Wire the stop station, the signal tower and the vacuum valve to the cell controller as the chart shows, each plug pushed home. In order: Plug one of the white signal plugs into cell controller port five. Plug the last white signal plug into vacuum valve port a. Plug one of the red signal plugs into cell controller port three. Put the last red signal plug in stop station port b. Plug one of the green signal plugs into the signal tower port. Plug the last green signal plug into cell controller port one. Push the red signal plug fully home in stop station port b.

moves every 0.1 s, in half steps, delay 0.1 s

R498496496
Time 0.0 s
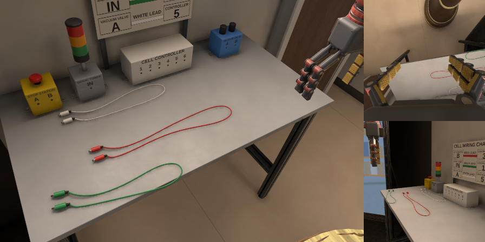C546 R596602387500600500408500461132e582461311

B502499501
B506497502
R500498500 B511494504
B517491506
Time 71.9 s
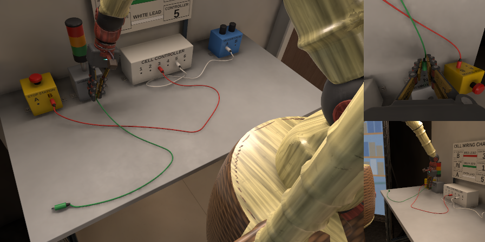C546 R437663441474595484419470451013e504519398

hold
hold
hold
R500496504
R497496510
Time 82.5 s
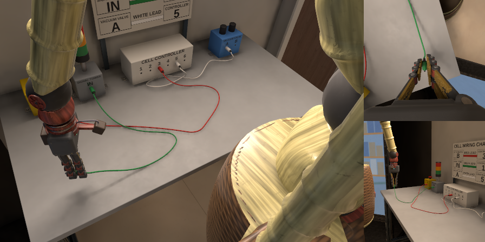C546 R444658365499600499508499400013e492495352

R547486599502534498500
R551492599502534498500
R550494601502534498500
R550496601502536500500
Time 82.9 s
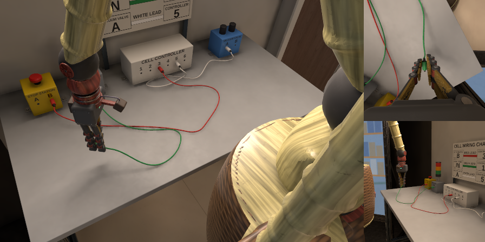C546 R454656386500600499484499401013e499494365

R550498601502536500500
R550500601502534498500
R550498601502534498500
R548498601502534500500
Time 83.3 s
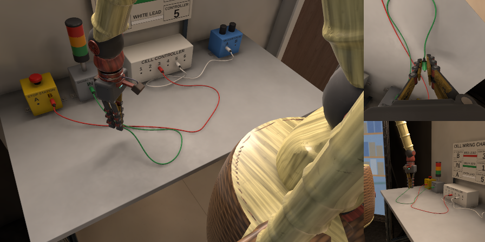C546 R464656408500600499459499409013e506495378

R548498601502534500500
R548498603502536498500
R548498601502536498500
R548498601502534500500
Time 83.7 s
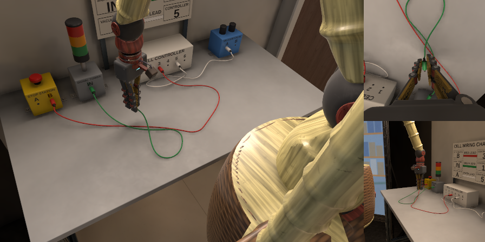C546 R474656430500600499437500422013e513498390

R544500603502534500500
R530506605500534500500
R512514604502532498500
R495518592502524498500
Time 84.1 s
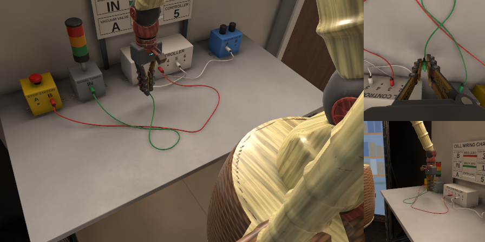C546 R482658452500600499420499440013e518506401

R485518571502514500500
R482512544
R488506525504502502500
R495500510
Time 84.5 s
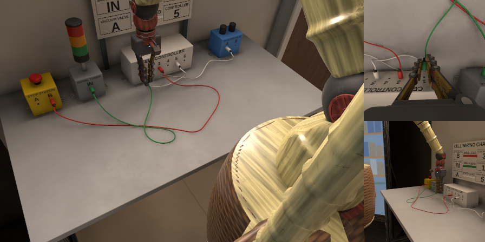C546 R479662465500600499415500448013e517514407

R498498504
R500498502500500500500
hold
hold
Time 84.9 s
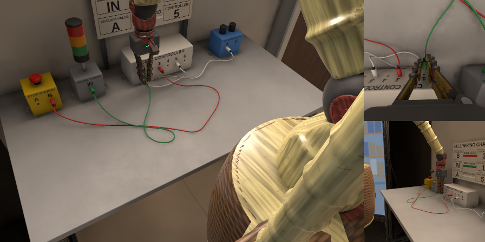C546 R478662466500600500414500448013e517515407

hold
hold
R504496504
R503496508
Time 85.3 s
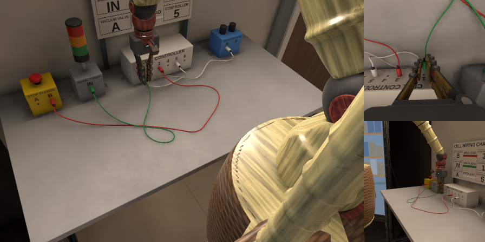C546 R478662467500600500414500448013e517515407

R501496512
R497496512
R495496512
R495496510
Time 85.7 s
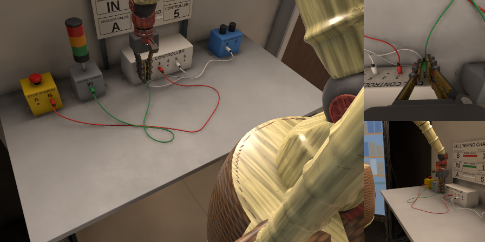C546 R477662469500600500414500448013e517516408

R495492512
R495490514
R490488519
R490484521
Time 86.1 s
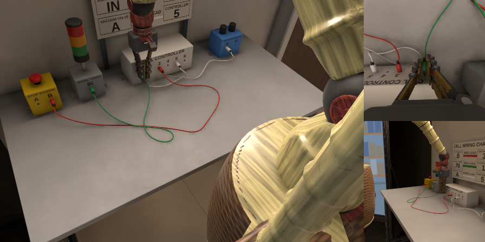C546 R476662471501600498414500448013e516518409

R490484521
R492484517
R497490508
R502494500
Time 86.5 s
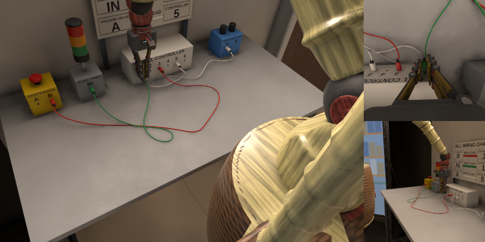C546 R476662471501600498414500448013e516519409

R504496496
R507496495
R507496493
hold
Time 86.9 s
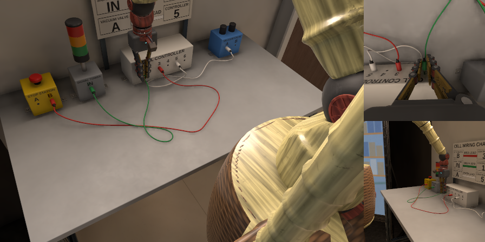C546 R476663471500600500414500448013e516517409

hold
R507496495498500500515
hold
hold
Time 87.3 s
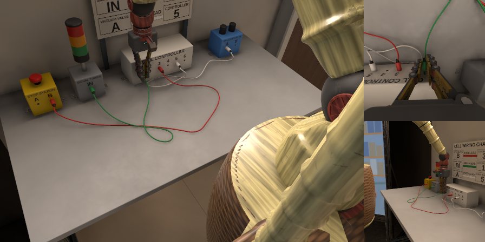C546 R476663471500600500414500448013e517517409

hold
hold
R502496498
hold
